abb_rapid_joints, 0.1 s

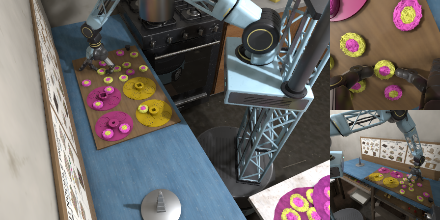R joints 11 62 1 79 -2 38 -1, 836 -148 16, 2 -1 -100, 99 -15 2, 49, tips 0 -38 159, 30 119 162, 0 35 161, -30 122 159. Torso joints 586. Base. Camera 294 915 947, 11 -66 -75, -99 -15 -1
MoveAbsJ [11.3,62.1,1.1,78.7,-2.0,38.3,-0.5], vmax, fine, tool0;
g_MoveTo 49.2;
Set_thumb [0.0,-38.0,159.1];
Set_index [30.3,119.5,161.6];
Set_middle [0.0,34.6,161.3];
Set_ring [-30.3,122.2,159.3];
Set_torso [585.9];
Set_base [0.0,0.0,0.0];

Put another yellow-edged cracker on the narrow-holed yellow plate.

MoveAbsJ [11.3,62.2,1.0,78.9,-2.0,37.7,-0.5], vmax, fine, tool0;
g_MoveTo 45.4;
Set_thumb [0.0,-36.9,160.6];
Set_index [30.3,120.1,161.2];
Set_middle [0.0,31.5,159.1];
Set_ring [-30.3,119.9,161.2];
